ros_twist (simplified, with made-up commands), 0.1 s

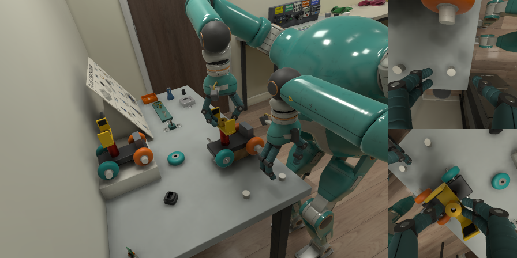R 434 -2 150, 0 0 -100, 81 -58 0, 34, tips 0 -26 145, 12 25 147, -12 25 147. L 348 160 48, 0 7 -100, -100 1 0, 72, tips 0 45 145, 12 -44 147, -12 -44 146. Base. Camera 679 493 489, -24 -80 -54, -91 38 -16

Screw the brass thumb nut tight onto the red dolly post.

right_twist: {linear: {x: -0.003, y: 0.001, z: -0.001}, angular: {x: 0.00, y: 0.00, z: 1.92}}
right_gripper: {position: 0.034}
right_thumb: {thumb_x: 0.000, thumb_y: 0.000, thumb_z: 0.000}
right_index: {index_x: 0.000, index_y: 0.000, index_z: 0.000}
right_middle: {middle_x: 0.000, middle_y: 0.000, middle_z: 0.000}
left_twist: {linear: {x: 0.000, y: 0.000, z: 0.000}, angular: {x: 0.00, y: 0.00, z: 0.00}}
left_gripper: {position: 0.072}
left_thumb: {thumb_x: 0.000, thumb_y: 0.000, thumb_z: 0.000}
left_index: {index_x: 0.000, index_y: 0.000, index_z: 0.000}
left_middle: {middle_x: 0.000, middle_y: 0.000, middle_z: 0.000}
cmd_vel: {linear: {x: 0.000, y: 0.000}, angular: {z: 0.00}}
